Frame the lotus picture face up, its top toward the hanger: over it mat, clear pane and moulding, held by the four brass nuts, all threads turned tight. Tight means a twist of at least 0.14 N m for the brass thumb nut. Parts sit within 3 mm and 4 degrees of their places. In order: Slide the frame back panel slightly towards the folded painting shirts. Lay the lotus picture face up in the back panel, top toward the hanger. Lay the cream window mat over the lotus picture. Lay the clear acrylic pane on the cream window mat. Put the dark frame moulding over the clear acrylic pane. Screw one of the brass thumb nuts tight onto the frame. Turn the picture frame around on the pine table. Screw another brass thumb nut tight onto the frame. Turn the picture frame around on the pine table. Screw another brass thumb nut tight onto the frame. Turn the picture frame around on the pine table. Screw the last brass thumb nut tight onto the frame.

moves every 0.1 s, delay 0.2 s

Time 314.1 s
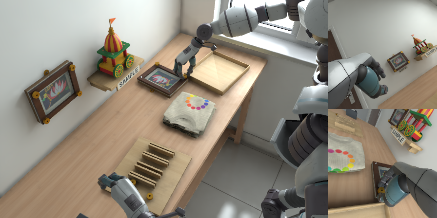C545 R525767584501600500405501467015t521540653i534576654m509574654e650666583 L459718381445564553547577456024t521465653i530420655m506420655e567664258

R500500499500520500500e496480501
R500501499501519500500
R500501499501519500500
R500500500500519500500
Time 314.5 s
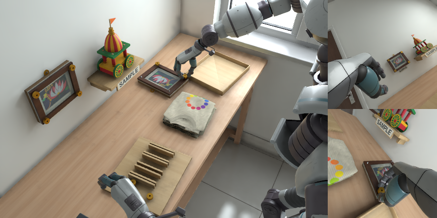C545 R526767585500600500400500499015t521540653i534576655m509574654e651657584 L459718381444564553547577456024t521465653i530420655m506420655e567663258

R500500500500521500500e503508500
R500501500500526500500
R499500500501530500500
R499500500501533500500t503519494
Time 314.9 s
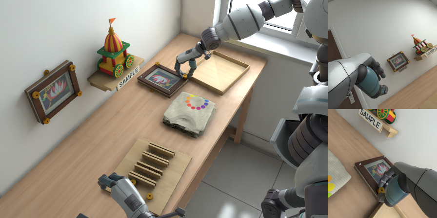C545 R526767584500600500404500527015t521540653i534576654m509574654e652658584 L459718381445564553547577456024t521465653i530420655m506420655e567664258

R498500500500540500500e481514498
R498500500500549499500
R499500500501554499500e457513497
R499501499501555499500
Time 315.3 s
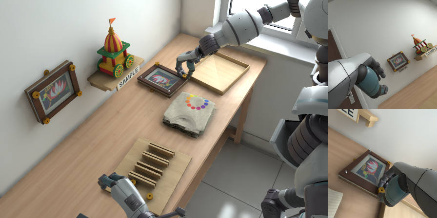C545 R526767584499600499428500569015t522539653i534576655m509573654e649664583 L459718381445564553547577456024t521465653i530420655m506420655e568664258

R499500500501555499500e448514492
R499500500500555498500
R499500500500555498500e449517487
R500500499500555498500
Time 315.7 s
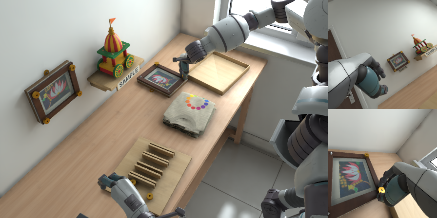C545 R525767584498600500498500600015t522540653i534576655m509573654e632670581 L459718381445564553547576456024t521465653i530420655m506420655e567664258

R500499499500555498500e458519484
R499499498499555498500
R499499499499547498500
R500500499499537498500e480512489
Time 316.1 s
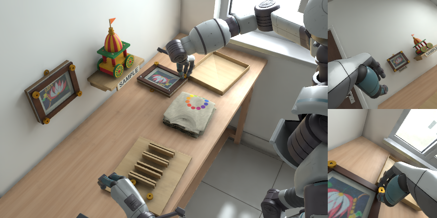C545 R525767585498600501570501571015t523540653i534576655m509573654e614678575 L459718381445564553547576456024t521465653i530420655m506420655e567664258

R501499499499522499500
R500499499499509500500
hold
hold
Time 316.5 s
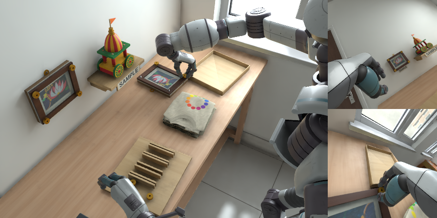C545 R525767584500600500597500524015t523540653i534576655m509573654e605683571 L459718381445564553547576456024t521465653i530420655m506420655e567664258

Ri498489496m499494497
hold
R501498499
hold
hold
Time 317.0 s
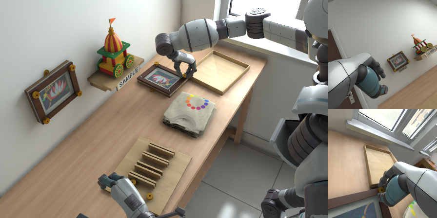C545 R525767584500600500597500523015t523540653i534576654m509573654e605683570 L459718381445564553547576456024t521465653i530420655m506420655e567664258

R500498500
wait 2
Rt501511497i498493498m500496499
Rt500502500i500499500m500499500
Rt500499500i500501500m500501500
R500498500500499500500
R500498500500498500500t500500499i500501499m500501499
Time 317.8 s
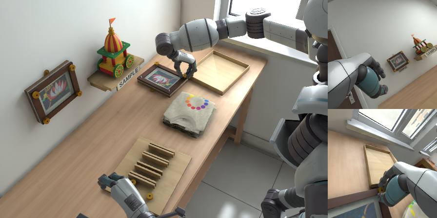C545 R525767584500600500597500523016t522539653i534577655m509574654e605683571 L459718381445564553547576456024t521465653i530420655m506420655e567664258

R500499499500495500500t500499500i500501500
R500500499500489500500t500496500i500504500m500504500
R500500500500482500500t500492500i500508500m500510500
R501500500500468500500i499508500m500510501e514487509
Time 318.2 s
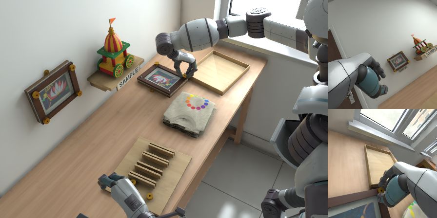C545 R525766584500600500597500526019t522538653i534579654m509575654e606683571 L459718381445564553547577456024t521465653i530420655m506420655e567664258

R500500499500454500500t499496500i499505500
R501499499500447500500e532480515
R502500499500445501500i500499500
R502500500500445501500e544480515
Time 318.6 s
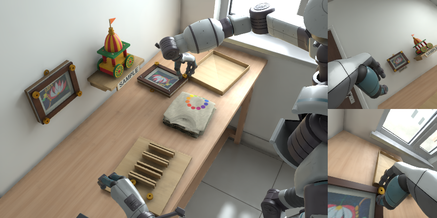C545 R525766584500600500576500566035t522530653i534587654m509585654e612678574 L459718381445564553547577456024t521465653i530420655m506420655e567664258

R501500499500445501500
R501500499499446501500e551482511
R501500499499446501500
R501500500499445501500e551484506
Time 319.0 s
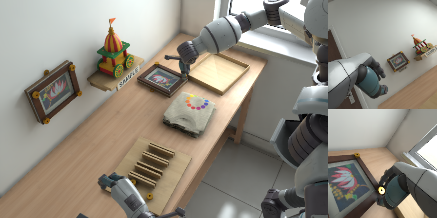C545 R525766584501600500505500600035t521530653i534586654m509585655e628670580 L459718381445564553547577456024t521465653i530420655m506420655e568664258

R501500500499446502500
R501499501499453502500
R501500501498461502500e521487501
R501501501498465501500
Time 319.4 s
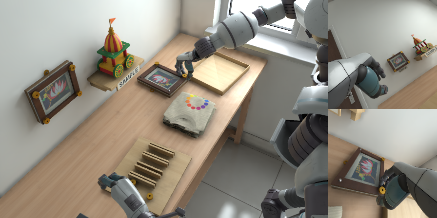C545 R526766584502600501432500574035t521530653i534586654m509585655e647664583 L459718381445564553547577456024t521465653i530420655m506420655e567664258

R499499502499471501500
R499499501499478501500
R500500501498481501500e492482501
R501500501499482500500
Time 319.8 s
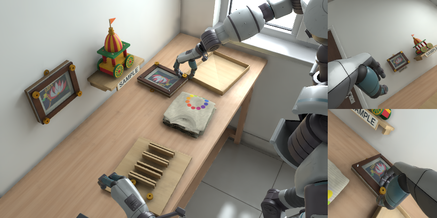C545 R526766584501600501405500530035t521530653i534586654m509585655e653659584 L459718381445564553547577456024t521465653i530420655m506420655e567664258

R499498502499482500500
R500500501499482500500
R499500501500481500500e501514500
R499500500500480500500e505525499
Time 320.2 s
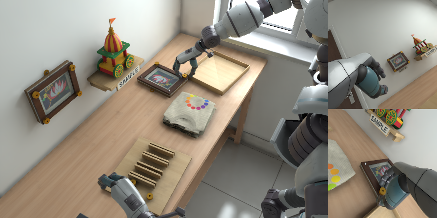C545 R526766584500600500400500503035t521530653i534586654m509585655e649653584 L459718381445564553547577456024t521465653i530420655m506420655e567664258

R501501500499479500500e504529498
R500499501499479500500e502526497
R500501500500479500500e497526497
R499500500500473500500e491531496
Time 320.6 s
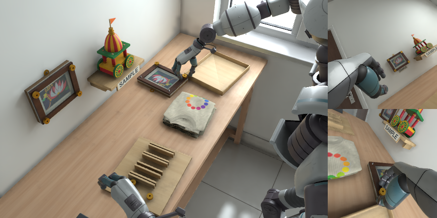C545 R526766584500600500403500475035t521530653i534586654m509585655e650661584 L459718381445564553547577456024t521465653i530420655m506420655e568664258

R499499501500465500500e482535494
R499501501500459500500
R499501501500453500500
R498500500500450499500
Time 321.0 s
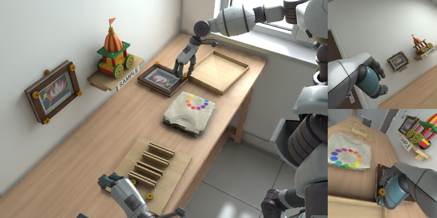C545 R526766584500600500421500439035t521530653i534586654m509585655e647674582 L459718381445564553547576456024t521465653i530420655m506420655e567664258

R498500500500456499500e448505492
R498500500501467498500
R500500501501482498500
hold
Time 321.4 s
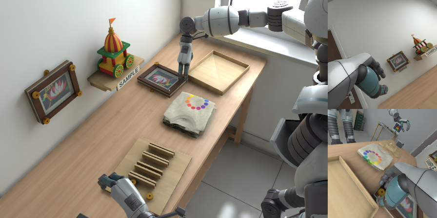C545 R526766584498600499476499403035t521530653i534586654m509585655e629680578 L459718381445565553547576456024t521465653i530420655m506420655e567664258

R501500501501499499500
hold
R500500501t500501500i500498500m501498500
R500501502t500504500i500495500m501494500
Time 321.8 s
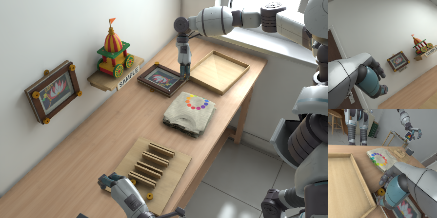C545 R526766584499600499491499400035t521530653i534586654m509585655e623680577 L459718381445564553547577456024t521465653i530420655m506420655e567664258

R500502503t500508500i500492500m500491500
R500502503500501500500t500510501i500490500m500494500
R500500502i500495500m500494499
R500500501500502500500t500503500i500496500m500499500
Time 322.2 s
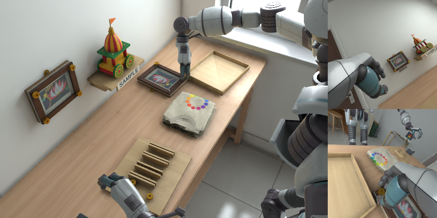C545 R526766585500600500492500400027t521534653i534581655m509580655e622680577 L459718381445564553547576456024t521465653i530420655m506420655e567664258

R500500501500504500500t500502498i499499499m500496498
R500500501500510500500t501508496i499495498m499493497
R500500500500519500500t501514495i499493497m499491496
R501500500500534500500t501515496e538494508
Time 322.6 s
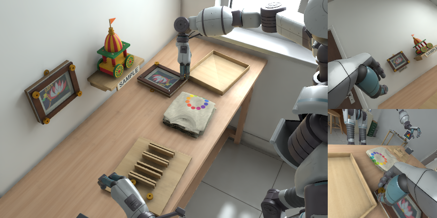C545 R526766585500600500488500401019t521538654i534576655m509578655e623680577 L459718381445564553547577456024t521465653i530420655m506420655e567664258

R501499499500547500500
R501499499500549501500i499495499e554488507
R501499498500546501500t502514496e546483506
R501499498500540501500
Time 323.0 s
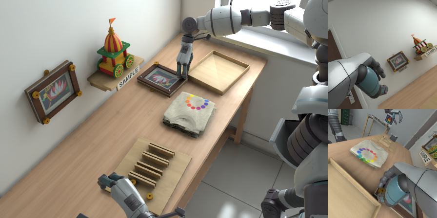C545 R526767586501600500446501416016t521539652i534575654m509576654e637678580 L459718381445564553547577456024t521465653i530420655m506420655e567664258

R500500498500533502500
R500500499500527502500e518485502
R500500500500526501500
R500500500500525500500
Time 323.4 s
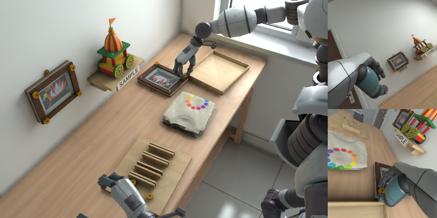C545 R526766585501600500408501460016t521539653i534575654m509576654e651672582 L459718381445564553547577456024t521465653i530420655m506420655e568664258

R500500499500524500500e506488501
R500500499501523501500
R500500499501523501500
R500500499500523500500e503501500
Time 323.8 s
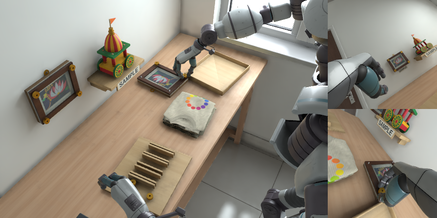C545 R526766585501600500400501496016t521539652i534575654m509577654e655666583 L459718381445564553547577456024t521465653i530420655m506420655e567664258

R500500499500525500500
R500500499500528500500
R500500499501531500500
R499500500501534500500
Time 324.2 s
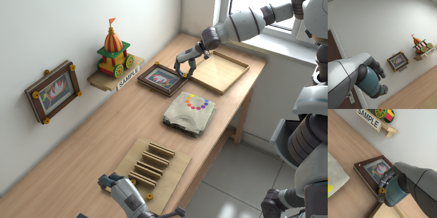C545 R526766585500600500404500530016t521540652i534575654m509577654e656667583 L459718381445564553547576456024t521465653i530420655m506420655e568664258

R499500500501541500500e478513498
R499500500501549499500
R498499499501553499500e456516496
R498500498500555499500
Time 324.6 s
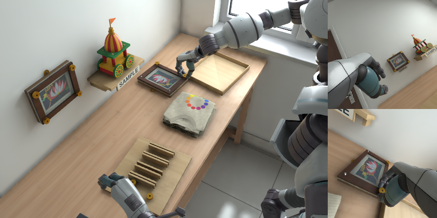C545 R526767585499600499431500572016t522539652i534575654m509577654e652672582 L459718381445564553547577456024t521465653i530420655m506420655e567664258

R499499499501555499500e447518491
R499499499501555498500
R499499499500555498500e448520486
R500500499499555498500
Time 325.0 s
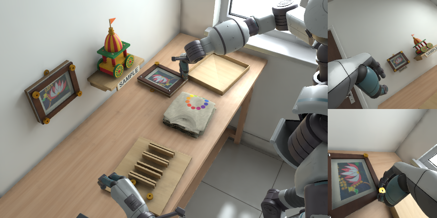C545 R525767585498600499502501600016t522540652i534575654m509577654e635680579 L459718381445564553547576456024t521465653i530420655m506420655e567664258

R499498499500555498500e456520482
R500499498499554498500e459513483
R500499498499546498500e467499489
R500499499499534498500e475492494
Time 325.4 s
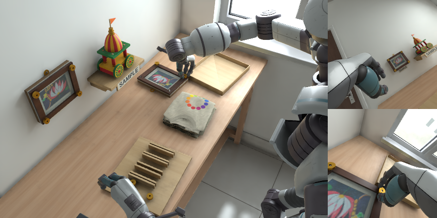C545 R525767585498600500573501568016t522540652i534575654m509577654e616688573 L459718381445564553547576456024t521465653i530420655m506420655e567664258

R500498499499519498500t501514496i499493498m500491497
R500498499499507499500
hold
hold
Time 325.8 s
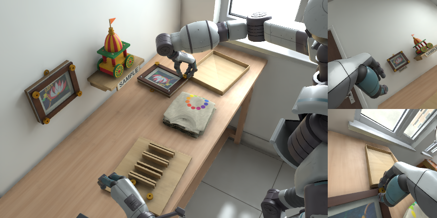C545 R525767584500600500597500524015t521540652i534574654m509577654e607687570 L459718381445564553547576456024t521465653i530420655m506420655e567664258

Rt501507498i499497499m500496498e498494501
Rt500501500i500501500m499500500
Rt500499500m500501500e498491503
Ri500501500
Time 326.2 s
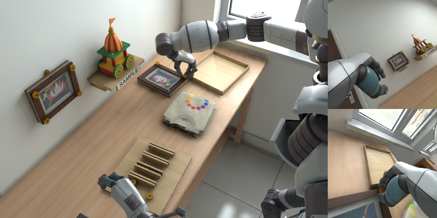C545 R525767584500600500597500523016t520539652i534574654m509577655e606687570 L459718381445564553547576456024t521465653i530420655m506420655e567664258

R501499500500498500500t500499500i500501500m500501500
R500499500500495500500t500499500i500501500m500501500
R500500500500489500500t500495500i500505500m500505500e503493503
R500500499500482500500t500491500i500509500m500508500
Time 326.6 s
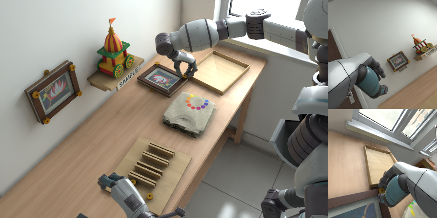C545 R525766584500600500597500524019t520538653i534576654m509578655e606684571 L459718381445564553547576456024t521465653i530420655m506420655e568664258

R501499500500468500500t501493500i500509500
R501500499500455500500e524484513
R501499500500448500500
R501500499500447500500e537480515
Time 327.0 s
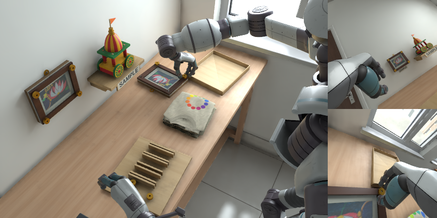C545 R525766584500600500587500550034t520530653i534583654m509585655e609681573 L459718381445564553547576456024t521465653i530420655m506420655e567664258

R501500499500447501500
R501500499500447501500
R502500499499447501500
R501500500499447501500
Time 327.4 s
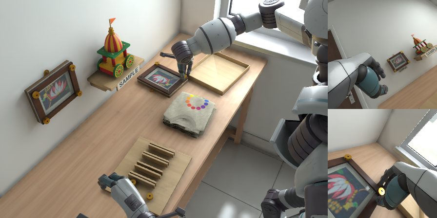C545 R525766584501600500528500596036t521529653i534586654m509587655e623673579 L459718381445564553547577456024t521465653i530420655m506420655e568664258

R501499500499447501500e550485506
R501499500499447502500
R500499501499453502500e535485502
R501501501499459501500
